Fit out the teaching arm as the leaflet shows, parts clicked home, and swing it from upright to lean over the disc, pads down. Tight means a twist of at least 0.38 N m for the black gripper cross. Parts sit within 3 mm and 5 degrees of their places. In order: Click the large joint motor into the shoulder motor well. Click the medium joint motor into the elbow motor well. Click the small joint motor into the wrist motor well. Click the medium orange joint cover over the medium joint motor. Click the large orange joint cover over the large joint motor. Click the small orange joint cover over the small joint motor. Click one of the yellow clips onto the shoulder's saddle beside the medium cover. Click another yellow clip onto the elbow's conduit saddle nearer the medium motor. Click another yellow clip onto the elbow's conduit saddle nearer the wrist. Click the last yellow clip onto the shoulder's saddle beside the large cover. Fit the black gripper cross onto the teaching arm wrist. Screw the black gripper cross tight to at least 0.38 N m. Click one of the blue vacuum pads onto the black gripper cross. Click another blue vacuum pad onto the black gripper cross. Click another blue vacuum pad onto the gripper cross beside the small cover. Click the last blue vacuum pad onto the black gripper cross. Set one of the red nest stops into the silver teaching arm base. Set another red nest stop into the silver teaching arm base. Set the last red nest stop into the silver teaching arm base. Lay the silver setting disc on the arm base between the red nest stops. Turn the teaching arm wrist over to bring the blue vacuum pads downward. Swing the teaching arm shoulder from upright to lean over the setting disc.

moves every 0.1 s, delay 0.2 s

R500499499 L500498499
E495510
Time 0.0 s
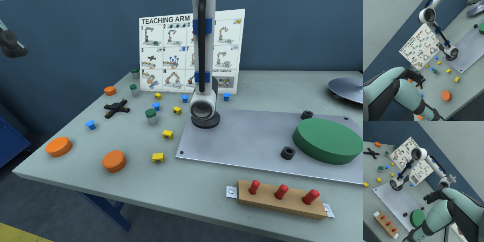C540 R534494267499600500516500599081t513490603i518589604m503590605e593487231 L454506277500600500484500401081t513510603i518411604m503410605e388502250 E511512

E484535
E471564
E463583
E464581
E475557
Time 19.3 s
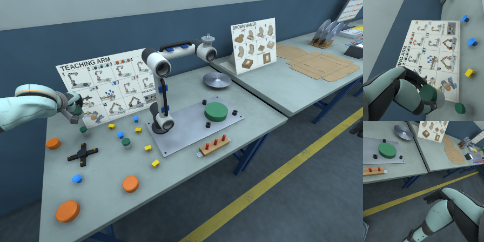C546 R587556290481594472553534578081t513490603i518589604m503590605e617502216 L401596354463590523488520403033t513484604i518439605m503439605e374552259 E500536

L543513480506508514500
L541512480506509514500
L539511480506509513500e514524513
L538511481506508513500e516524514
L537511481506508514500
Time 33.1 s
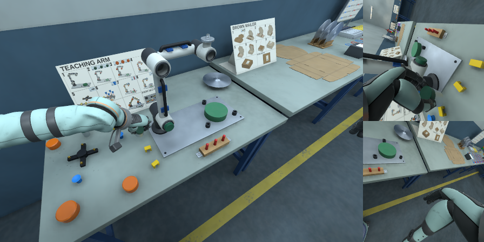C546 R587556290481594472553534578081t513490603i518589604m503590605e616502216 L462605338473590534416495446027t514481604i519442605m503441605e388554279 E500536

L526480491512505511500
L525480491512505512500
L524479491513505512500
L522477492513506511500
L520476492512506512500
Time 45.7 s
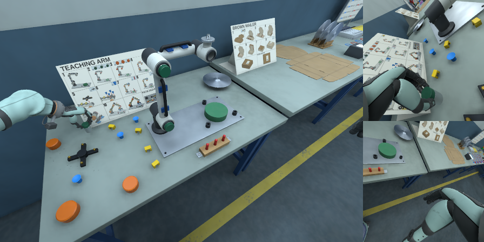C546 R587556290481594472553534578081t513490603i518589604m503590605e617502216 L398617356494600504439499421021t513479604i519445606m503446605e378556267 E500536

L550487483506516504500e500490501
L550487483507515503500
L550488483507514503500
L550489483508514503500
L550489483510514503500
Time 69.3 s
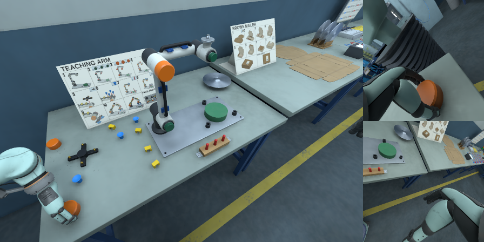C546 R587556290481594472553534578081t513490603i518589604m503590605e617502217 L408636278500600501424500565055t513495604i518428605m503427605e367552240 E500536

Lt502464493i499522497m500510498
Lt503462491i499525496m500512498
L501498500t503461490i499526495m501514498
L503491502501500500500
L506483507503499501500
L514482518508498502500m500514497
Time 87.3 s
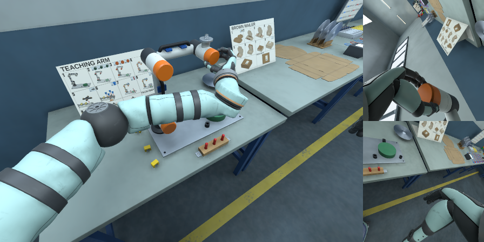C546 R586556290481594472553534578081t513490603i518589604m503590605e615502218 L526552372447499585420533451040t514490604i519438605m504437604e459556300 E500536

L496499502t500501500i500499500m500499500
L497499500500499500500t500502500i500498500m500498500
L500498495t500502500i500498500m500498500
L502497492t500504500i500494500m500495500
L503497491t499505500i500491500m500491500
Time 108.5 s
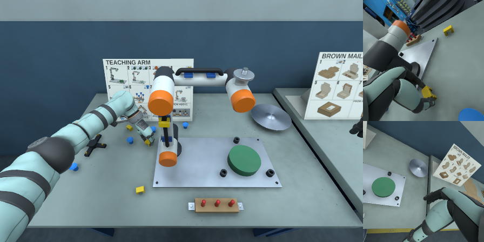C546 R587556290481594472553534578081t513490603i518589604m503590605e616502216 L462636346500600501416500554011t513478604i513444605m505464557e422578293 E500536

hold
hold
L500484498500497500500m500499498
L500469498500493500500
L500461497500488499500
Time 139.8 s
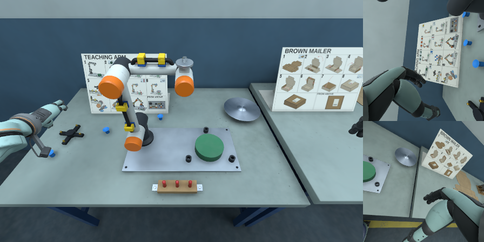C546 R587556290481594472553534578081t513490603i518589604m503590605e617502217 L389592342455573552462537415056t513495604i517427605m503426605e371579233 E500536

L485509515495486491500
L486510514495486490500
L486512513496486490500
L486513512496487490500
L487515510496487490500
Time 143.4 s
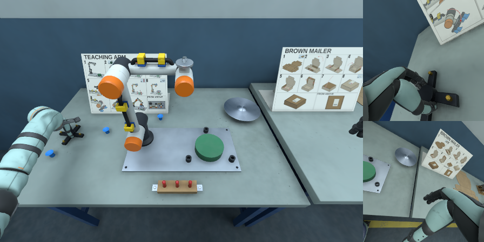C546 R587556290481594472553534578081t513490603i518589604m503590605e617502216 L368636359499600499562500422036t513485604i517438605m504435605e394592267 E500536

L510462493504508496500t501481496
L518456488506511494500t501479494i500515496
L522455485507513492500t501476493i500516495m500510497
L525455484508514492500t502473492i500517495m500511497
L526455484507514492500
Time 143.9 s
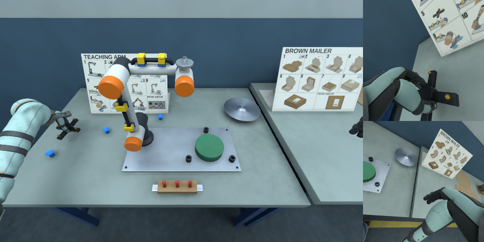C546 R587556290481594472553534578081t513490603i518589604m503590605e617502216 L373621357505600505553502415034t513484604i517439605m504436605e389591262 E500536

L527456483507514492500
L527456483507513492500
L526455484506512492500
L527454485505512493500
L528455485505511494500
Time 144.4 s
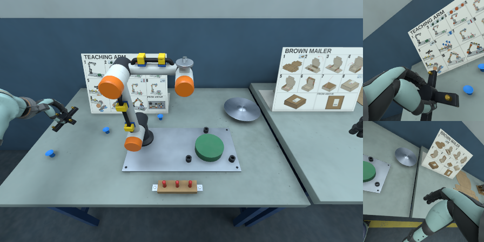C546 R587556290481594472553534578081t513490603i518589604m503590605e617502216 L388598349521596516531509405033t513484604i517440605m504437605e382589253 E500536

L528455486504509494500
L528455487504508495500
L530455488503506496500
L531455488502504497500e496477511
L533456489502503498500
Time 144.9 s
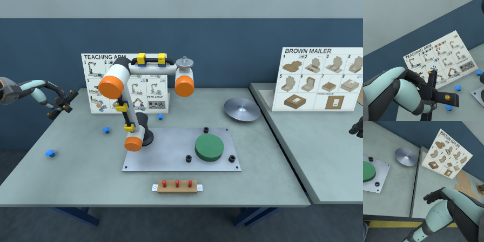C546 R587556290481594472553534578081t513490603i518589604m503590605e617502216 L404574341534592519514516402033t513484604i517440605m504437605e377581252 E500536

L535458490
L537459492500500500500
L539460493499499500500e504460522
L541463494498497501500e510459526
L543466495497495503500e516458530
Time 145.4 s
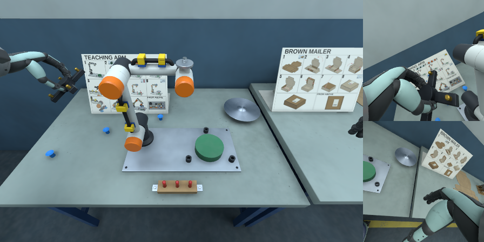C546 R587556290481594472553534578081t513490603i518589604m503590605e617502217 L423552337536591520510517402033t513484604i517440605m504437605e375564260 E500536

L546469497497493504500e523457533
L548471498496492504500e530456534
L550475499496491504500e537456533
L551479500495490505500e544456531
Re501501502 L552483500494489506500e550456527
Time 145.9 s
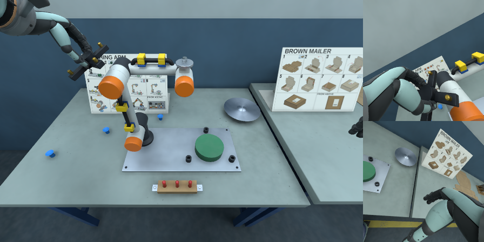C546 R587556290481594472553534578081t513490603i518589604m503590605e617502216 L447535335528594517520512403033t513484604i517440605m504437605e385540276 E500536

L553487501494488507500e555457521
L554491502494488507500
L554494503494487508500e565456506
L553497503494487508500e568457497
L550500503494487507500e570468493
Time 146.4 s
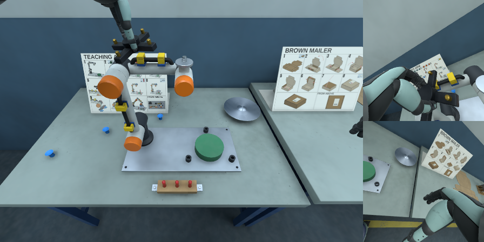C546 R587556290481594472553534578081t513490603i518589604m503590605e616502216 L475528336513599510540504409033t513484604i517440605m504437605e414515289 E500536

L542504502495489505500e564483494
L532506502496492504500
L516504501498496502500
L504501500
L498499499500500499500
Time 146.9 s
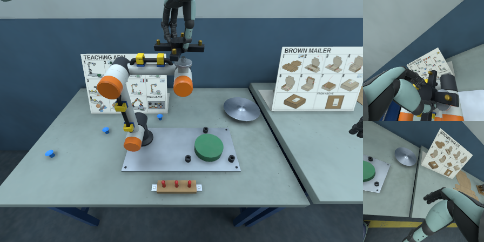C546 R587556290481594472553534578081t513490603i518589604m503590605e616502216 L499530339498600499560501420033t513484604i517440605m504437605e448500286 E500536

L498498498
hold
hold
hold
hold
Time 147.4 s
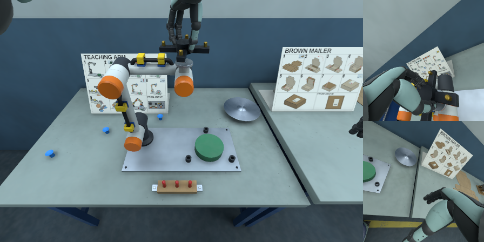C546 R587556290481594472553534578081t513490603i518589604m503590605e616502216 L501530339498600498561500421033t513484604i517440605m504437605e451500286 E500536

L497499498
hold
hold
hold
L500502498500499502500
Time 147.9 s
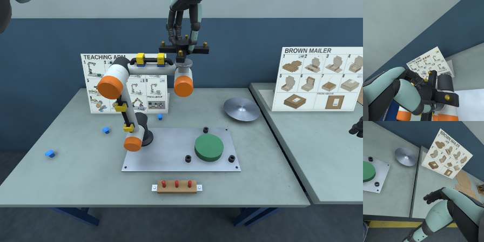C546 R587556290481594472553534578081t513490603i518589604m503590605e616502216 L501531339498600498561500421033t513484604i517440605m504437605e450500286 E500536

L500505498500499504500
L500506498500500503500
L499505498500500501500
L498505499
L498504499
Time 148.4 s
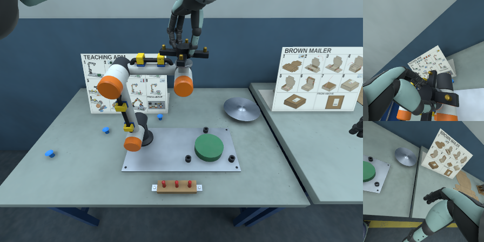C546 R587556290481594472553534578081t513490603i518589604m503590605e616502216 L501533338494600498561502421033t513484604i517440605m504437605e452501286 E500536

hold
L499500499
hold
hold
L499500499500508500500
L499500499499517500500t504473492m498510497
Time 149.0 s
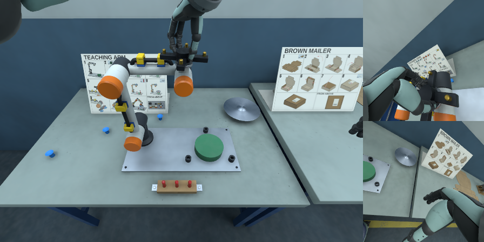C546 R587556290481594472553534578081t513490603i518589604m503590605e616502216 L501535338494600498561502421033t513484604i517440605m505437605e452501287 E500536

L499500499499520500500
L500500499500521500500
L500500499500521500500
L500500499499521500500t500473491m500509497e483522512
L500500499499521499500
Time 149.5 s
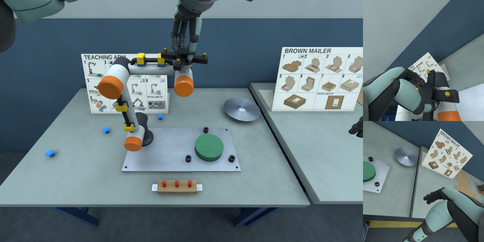C546 R587556290481594472553534578081t513490603i518589604m503590605e616502217 L501535338493600500537502407033t516484604i516440605m503438605e444506290 E500536

L500500499500520499500
L500500499500520500500t499473492
L500500499499519500500t499479495i501513497m500506498
L500499499499512500500t499493499i501504499m500502499
L500499499500505500500t500501500i500499500m500499500
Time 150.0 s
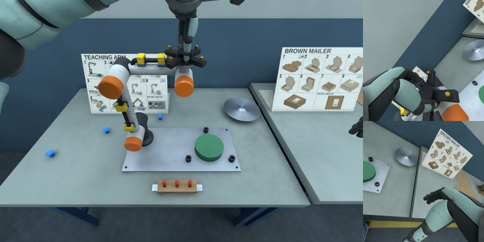C546 R587556290481594472553534578081t513490603i518589604m503590605e616502217 L502535338494600502499501400033t516484604i516440605m503438605e436516295 E500536

Lt500501500i500499500
L499498498501500499500t500501500i500498500m500498500
L499497497506501498500t500501500i500498500m500497500
L498496496512502497500t500505500i500494500m500494500
L497496495514501496500t499510500i501488500m500490500
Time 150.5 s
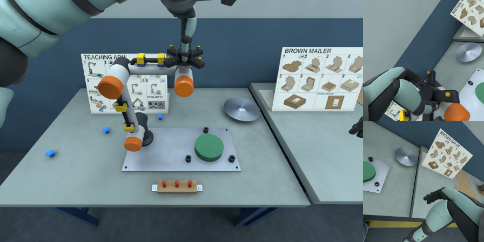C546 R587556290481594472553534578081t513490603i518589604m503590605e616502216 L502535338494600502488501401037t515487604i516438605m503436605e434518296 E500536

L498496495515501496500t498507500i501490500m500493500
L498497496515501496500i501495500
L498498497513501496500i501499500
L498498498508501498500t499500500
hold
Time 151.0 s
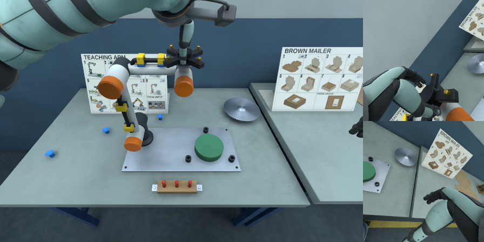C546 R587556290481594472553534578081t513490603i518589604m503590605e616502216 L501534338501596528486528405056t514495604i517426605m503427605e427522296 E500536

hold
L483499503e486508499
L468499509e476512497
L472498523500499500500e485515500
L486499535t496498500
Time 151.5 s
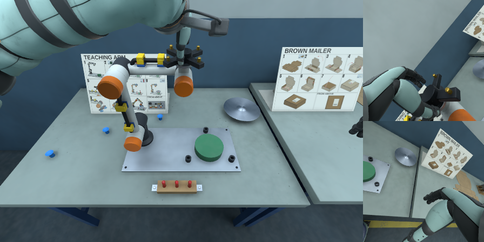C546 R587556290481594472553534578081t513490603i518589604m503590605e616502216 L499534338503594535486535407056t514496605i518426605m503427605e422524296 E500536

L505500538500499500500t496497500
L522499532t497496500
L534499518501499500500t499495500
L539499503
L536499486t503496500
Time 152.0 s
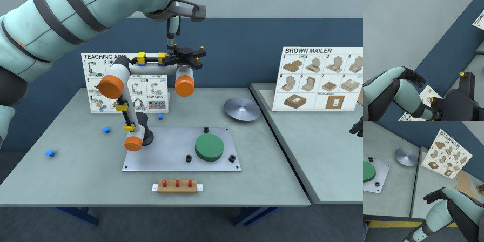C546 R587556290481594472553534578081t513490603i518589604m503590605e617502216 L495533353503594534487534407059t511498604i518426605m503427605e427529298 E500536

L529499472501499499500
L515499463t505499501
L500499459501499500500t505501501
L484499463t504504501
L470499471t503506500
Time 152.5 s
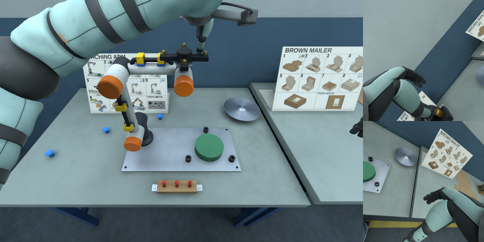C546 R587556289481594472553534578081t513490603i518589604m503590605e616502216 L512534347502594535489535407051t510490604i518426605m503427605e439526299 E500536

L461498486499499500500t501507500
L458498502t499507499
L464499519t496506499
L475499531499499500500t495504499
L491499538t494501500
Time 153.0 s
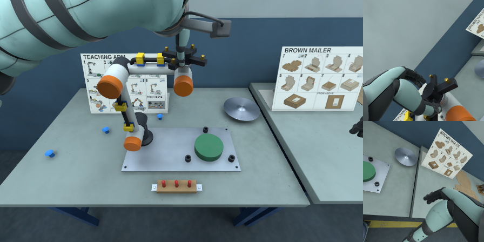C546 R587556290481594472553534578081t513490603i518589604m503590605e616502216 L497533336502593536490536407055t518494605i518426605m503427605e422524296 E500536

L507500538501499501500t495498500
L522500530t496496500
L534499518501499500500
L538499501t501495501
L537499485t503495501
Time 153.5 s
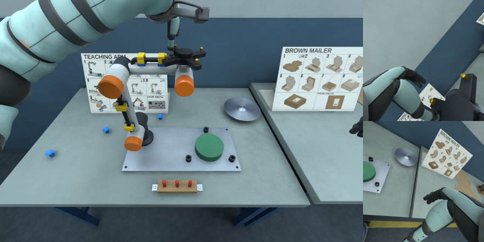C546 R587556290481594472553534578081t513490603i518589604m503590605e616502216 L496534355501594534491534406061t510500604i518426605m503427605e428530298 E500536

L528499471501499499500t505496501
L515499461
L497499459501499500500t505501500
L481498462t504503500
L468498474499499500500t503505500
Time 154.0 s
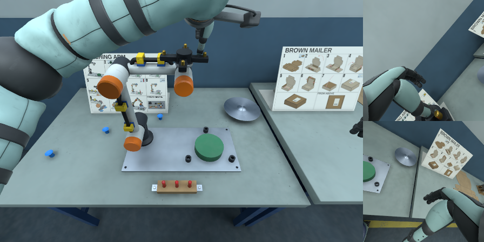C546 R587556289481594472553534578081t513490603i518589604m503590605e616502216 L512534346501594535493535407051t510491605i518426605m503427605e440526299 E500536

L460498488t501506500e465504496
L460499505499499500500t498506499
L465499520t496506499
L477499531500499501500t495504499
L492499538500499500500t494501500
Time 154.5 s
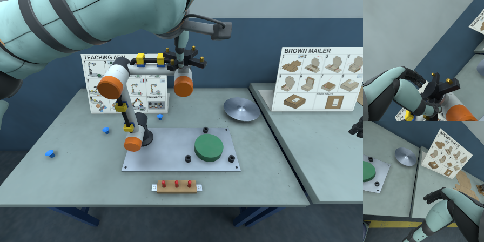C546 R587556290481594472553534578081t513490603i518589604m503590605e616502217 L497534337501593536494536407055t518494605i518426605m503427605e424526297 E500536

L509499536500499500500t495498500
L523500530t496496500
L534500516502499500500t499495500
L539499500t501495501
L536499482t503496501
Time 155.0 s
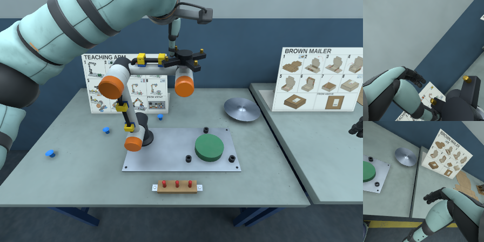C546 R587556290481594472553534578081t513490603i518589604m503590605e617502216 L496535356500594534495534406060t510499604i518426605m503427605e430531299 E500536

L528499469501499499500t504497501
L511499463t505499500
L496498463499499500500t505502500
L492492477493499500500t504504500
L493487493487499500500t503506500
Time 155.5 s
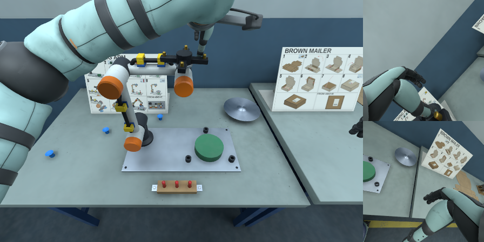C546 R587556290481594472553534578081t513490603i518589604m503590605e616502216 L511535346499593536497536407051t510490605i518426605m503427605e441528299 E500536

L490489497484500501500t501506500
L485494495484500501500t499503500
L481496494484500500500t498501500
L481496494486500500500t498499500
L488497496491500500500
